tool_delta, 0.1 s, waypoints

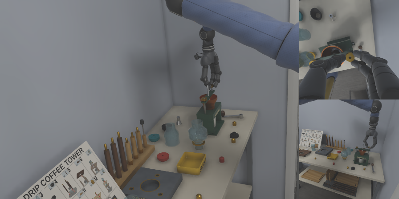R 240 619 1642, 1 100 -1, 69 0 73, 16, tips 0 -20 176, 15 20 179, -15 16 178. Base. Camera 1620, -5 37 93, 99 13 0

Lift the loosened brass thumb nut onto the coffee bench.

R489497474500500501485t500510496i500489497m500494498 B500500499
